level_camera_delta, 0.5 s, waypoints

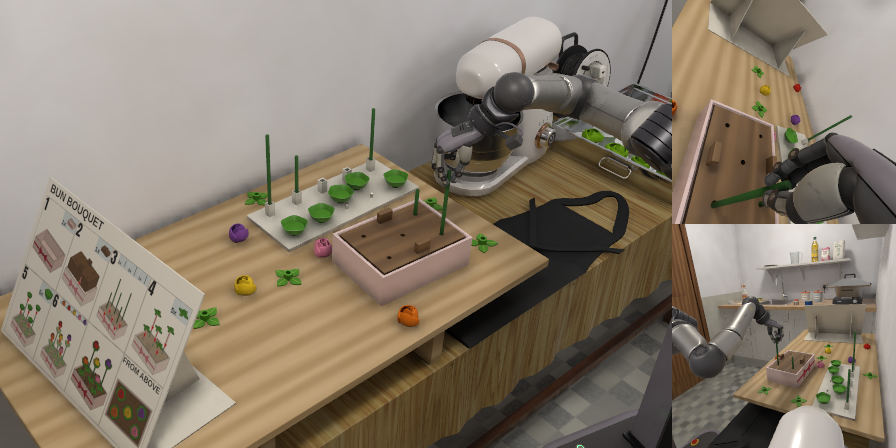R 233 847 1300, 0 100 -1, -100 0 4, 0, tips 12 33 104, 20 46 105, 5 44 105, -8 35 51. Base. Camera 1167, 1 59 80, 100 -2 0

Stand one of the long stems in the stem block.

R500504501t500501499i500498500m500499499r500500500 B500500500
